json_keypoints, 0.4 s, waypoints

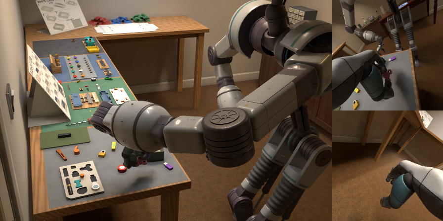R 74 -415 515, 0 -1 -100, 50 -86 1, 60, tips 21 18 153, 30 98 155, 6 98 154. L 605 63 909, 0 1 -100, 84 54 1, 17, tips 24 -32 134, 26 -83 134, 8 -55 83. Base. Camera 806 1131 1676, -24 -86 -45, -97 26 2
{"right": {"points": [74.2, -414.0, 634.8, 54.2, -380.6, 514.5, 94.2, -449.7, 515.2], "thumb": [21.5, 17.9, 153.1], "index": [29.7, 98.0, 154.7], "middle": [5.9, 98.3, 154.2]}, "left": {"points": [605.4, 61.2, 1029.4, 621.0, 72.8, 909.5, 589.9, 52.8, 909.2], "thumb": [24.5, -31.6, 133.5], "index": [26.1, -82.7, 134.5], "middle": [8.5, -55.2, 82.5]}, "base": [0.0, 0.0, 0.000]}

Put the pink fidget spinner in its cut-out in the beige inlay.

{"right": {"points": [74.2, -414.3, 634.9, 54.2, -380.8, 514.5, 94.3, -450.1, 515.2], "thumb": [22.1, 17.6, 153.1], "index": [29.7, 98.1, 154.7], "middle": [5.9, 98.4, 154.3]}, "left": {"points": [675.6, 15.4, 1028.3, 681.8, 26.7, 908.5, 672.1, 7.0, 908.2], "thumb": [24.5, -35.6, 131.5], "index": [26.1, -77.7, 133.5], "middle": [8.5, -55.2, 79.5]}, "base": [-0.1, 0.1, 0.000]}
